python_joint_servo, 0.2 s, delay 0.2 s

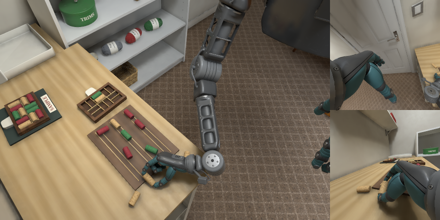R joints 22 9 -41 69 128 94 -35, 604 -264 30, 69 -38 -62, -17 -91 37, 29, tips 14 15 125, 15 73 126, 6 43 74, -10 40 66. L joints 99 33 -71 114 67 -102 88, 493 54 454, 5 -11 -99, -98 -19 -3, 96, tips 15 12 123, 21 -106 124, 4 -106 125, -13 -107 122. Torso joints 506. Base. Camera 808 -76 817, -49 -30 -82, -52 85 -1
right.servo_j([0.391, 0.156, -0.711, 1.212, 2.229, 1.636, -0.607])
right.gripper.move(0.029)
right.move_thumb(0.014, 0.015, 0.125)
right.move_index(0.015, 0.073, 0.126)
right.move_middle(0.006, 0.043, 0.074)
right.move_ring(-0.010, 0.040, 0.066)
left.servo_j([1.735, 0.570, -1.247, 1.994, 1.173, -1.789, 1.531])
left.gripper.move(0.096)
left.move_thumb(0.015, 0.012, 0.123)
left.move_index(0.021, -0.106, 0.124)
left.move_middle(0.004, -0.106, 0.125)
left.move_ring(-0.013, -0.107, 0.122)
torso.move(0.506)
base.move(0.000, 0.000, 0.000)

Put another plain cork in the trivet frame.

right.servo_j([0.325, 0.287, -0.650, 1.451, 2.306, 1.659, -0.707])
right.gripper.move(0.013)
right.move_thumb(0.015, 0.026, 0.124)
right.move_index(0.016, 0.063, 0.124)
right.move_middle(0.006, 0.043, 0.071)
right.move_ring(-0.010, 0.040, 0.063)
left.servo_j([1.735, 0.569, -1.247, 1.993, 1.174, -1.789, 1.532])
